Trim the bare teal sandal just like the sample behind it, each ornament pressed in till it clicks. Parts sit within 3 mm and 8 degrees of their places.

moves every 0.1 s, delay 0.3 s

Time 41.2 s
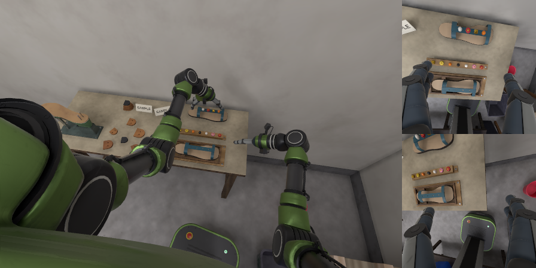C559 R556700354479592532595526486126t500425646i512574647m488574647e561650250 L504692406509598519599494488126t500575645i512426647m488426647e462638313

R500499499 L500499499
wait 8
L499499498500499500500t500499500i500501500m500501500
L498502498499493499500t500491500i500509500m500509500
L495505498498487499500t500488500i500512500m500512500
L491510498496481498500t500489500i500511500m500511500
L488514497496477498500t500489500i500511500m500511500
L484519497496475497500t500489500i500511500m500511500
L481523496496474497500t500489500i500511500m500511500
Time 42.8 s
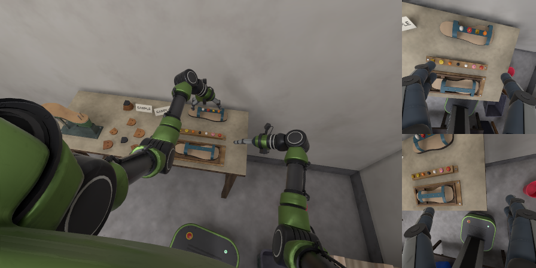C559 R556700354479592532595526486126t500425646i512574647m488574647e561650250 L503693406508598519600493496111t500565646i512436647m488436647e462639311

L477528496495473497500t500489500i500511500m500511500
L475530496495472497500t500489497i500511496m500511496
L475530496495472497500t500489492i500511491m500511491
L477528496495473498500t500488486i500513485m500513485
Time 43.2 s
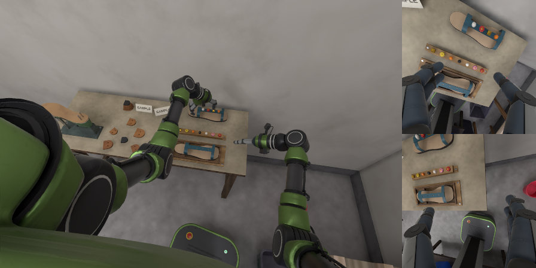C559 R556700354479592532595526486126t500425646i512574647m488574647e561650250 L497701406506599515595490528082t500550646i512451647m488451647e459642307

L480524496496474498500t500488487i500511488m500511488
L483520496496475498500t500489492i500511493m500511493
L487516497496476498500t500490496i500510497m500510497
L491511498496478498500t500491499i500506499m500506499
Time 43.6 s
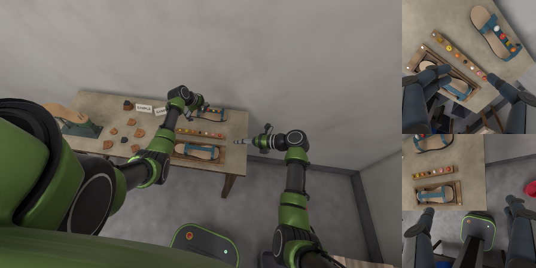C559 R556700354479592532595526486126t500425646i512574647m488574647e561650250 L490710405505599510584490554053t500536635i512466635m488466635e458644304

L495506498498485498500i500505500m500505500
L498502499499492499500t500499500i500501500m500501500
Lt500496498i500504499m500504499
Lt500498500i500503500m500503500
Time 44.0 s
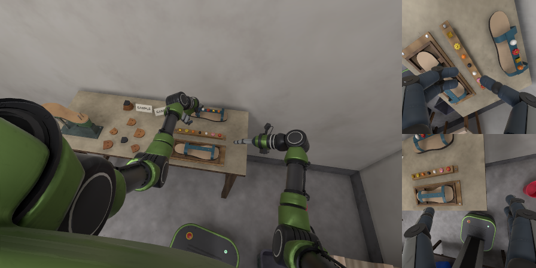C559 R556700354479592532595526486126t500425646i512574647m488574647e561650250 L486715404505600507566491574031t500524630i512476631m488476631e457644303

Lt500496498i500503499m500503499
Lt500500501i500501500m500501500
hold
hold
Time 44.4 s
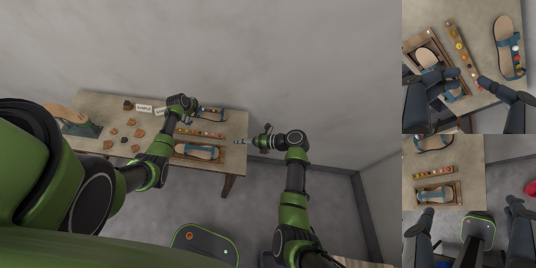C559 R556700354479592532595526486126t500425646i512574647m488574647e561650250 L486716404506600507563491577023t500521629i512480630m488480630e457644303

L499498497
hold
hold
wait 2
R500501499 L500501499
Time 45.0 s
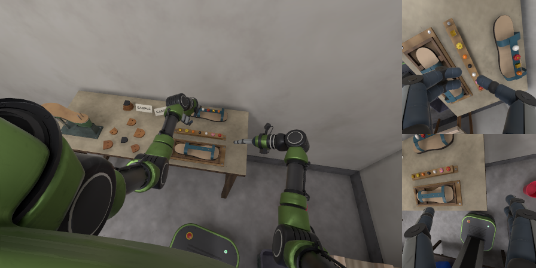C559 R556700354479592532595526486126t500425646i512574647m488574647e561650250 L486715404506600507563491577024t500521630i512480630m488480630e457645302

R500507499e500507502 L500507499e501506502
R500515499e500516501 L500515499e501515502
R500524499e500524501 L500524499e501523502
R500531499e500527502 L501531499e501526503
R500532499e501527502 L501532499e501526503
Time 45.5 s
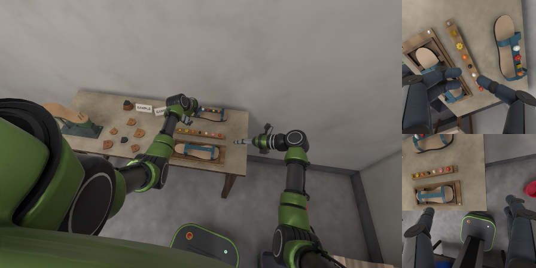C559 R556700354479592532595526486126t500425646i512574647m488574647e561650250 L485716404506600507563491577024t500521630i512480630m488480630e457645302

R500531499e501527502 L500531499e501526503
R500527499e500527501 L500527499e501527502
R500527499e500527501 L500527499e500527502
R500527499e500527501 L500526499e501527501
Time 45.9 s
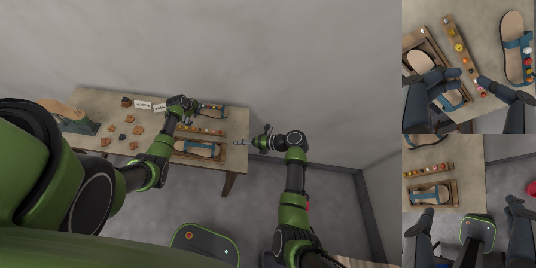C559 R556702354479592532595526486126t500425646i512574647m488574647e561650250 L486717404506600507563491577024t500521630i512480630m488480630e457644303

R500527499e500527501 L500526499e501527501
R500523499e500527501 L500522499e500527501
R500515499e500523501 L500515499e500523500
hold
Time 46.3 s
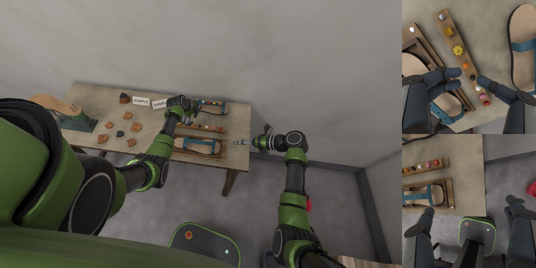C559 R556702354479592532595526486126t500425646i512574647m488574647e561650250 L486717404506600507563491577024t500521630i512480630m488480630e457644303

hold
hold
hold
hold
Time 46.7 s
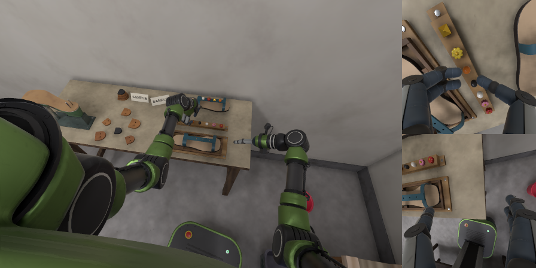C559 R556700354479592532595526486126t500425646i512574647m488574647e561650250 L486715404506600507563491577024t500521630i512480630m488480630e457645302

hold
L500506499
L500513498
L500519498
L500520498
